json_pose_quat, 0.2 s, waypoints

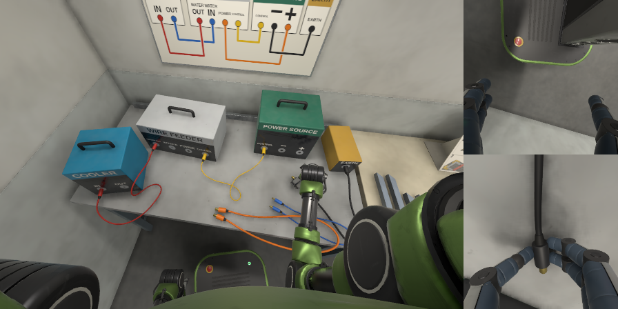R 444 -375 879, 15 10 -98, -56 83 0, 16, tips 0 -16 145, 12 16 146, -12 17 147. L 36 215 653, -1 0 -100, -100 0 1, 126, tips 0 75 145, 12 -74 147, -12 -74 147. Base. Head -7 57. Camera 100 -8 1722, 54 -6 -84, -12 -99 0
{"right": {"position": [0.444, -0.375, 0.879], "rotation": [0.087, -0.290, 0.953, 0.028], "gripper": 0.016, "thumb": [0.000, -0.016, 0.145], "index": [0.012, 0.016, 0.146], "middle": [-0.012, 0.017, 0.147]}, "left": {"position": [0.036, 0.215, 0.653], "rotation": [0.005, 0.706, -0.708, -0.005], "gripper": 0.126, "thumb": [0.000, 0.075, 0.145], "index": [0.012, -0.074, 0.147], "middle": [-0.012, -0.074, 0.147]}, "base": [0.000, 0.000, 0.000], "head": [-0.119, 1.001]}

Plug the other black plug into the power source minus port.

{"right": {"position": [0.445, -0.375, 0.882], "rotation": [0.088, -0.290, 0.953, 0.027], "gripper": 0.000, "thumb": [0.000, 0.014, 0.127], "index": [0.012, -0.008, 0.135], "middle": [-0.012, -0.009, 0.135]}}
